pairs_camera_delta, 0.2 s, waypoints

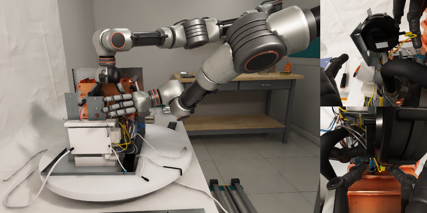R -190 -8 807, 0 96 29, -100 2 -8, 26, tips 0 -23 145, 23 101 130, 0 21 147, -23 103 129. L -174 17 723, -95 29 -12, -9 12 99, 100, tips 0 59 145, 23 -103 129, 0 -58 147, -23 -102 130. Base. Camera 475, -3 -97 -26

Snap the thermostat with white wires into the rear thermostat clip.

R: position x=+1 y=+6 z=+4 rotation rx=-0.2 ry=-0.3 rz=-0.4 grip=-1 thumb thumb_x=+0 thumb_y=+0 thumb_z=+0 index index_x=+0 index_y=+2 index_z=-2 middle middle_x=+0 middle_y=+0 middle_z=+0 ring ring_x=+0 ring_y=+0 ring_z=+0 | L: position x=+0 y=+1 z=+0 rotation rx=+0.1 ry=+0.0 rz=-0.3 grip=+1 thumb thumb_x=+0 thumb_y=+0 thumb_z=+0 index index_x=+0 index_y=+1 index_z=+1 middle middle_x=+0 middle_y=+0 middle_z=+0 ring ring_x=+0 ring_y=-2 ring_z=-1 | base forward=+0 left=+0 turn_left=+0.0
